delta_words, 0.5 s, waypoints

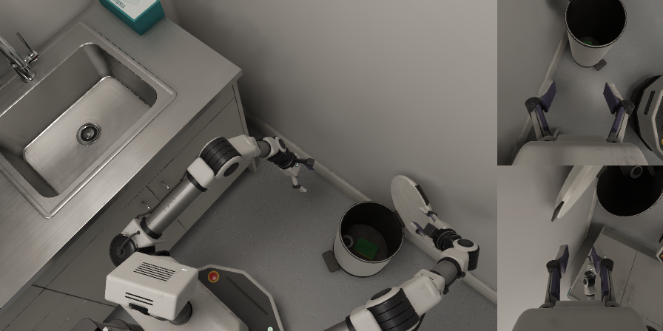R 393 1386 394, -25 69 68, -52 49 -70, 41. L 56 1542 602, 53 82 -21, -37 0 -93, 82. Camera 2064, -10 91 40, 99 11 0

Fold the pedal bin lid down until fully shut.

R right 43 down 26 away 15 tipaway 8 cw 21 tipleft 13 close 3 L down 1 tipaway 0
